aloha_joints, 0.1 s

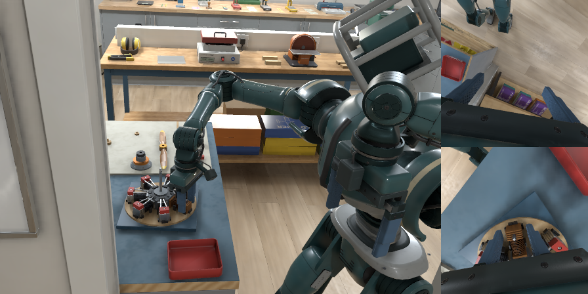R joints 90 54 -100 110 -93 80 -80, 429 -236 46, -1 0 -100, 70 71 0, 44. L joints -7 125 42 115 -45 100 -135, 307 281 351, 0 0 -100, 0 100 0, 110. Torso joints 414. Base. Camera 697 673 743, -33 -82 -47, -94 34 6
[-0.128, 2.173, 0.738, 2.002, -0.777, 1.750, -2.364, 1.00, 1.572, 0.950, -1.749, 1.913, -1.623, 1.403, -1.393, 0.40, 0.414, 0.000, 0.000, 0.000]

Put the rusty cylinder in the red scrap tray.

[-0.128, 2.173, 0.738, 2.002, -0.777, 1.750, -2.364, 1.00, 1.571, 0.950, -1.748, 1.913, -1.623, 1.403, -1.384, 0.04, 0.414, 0.000, 0.000, 0.000]
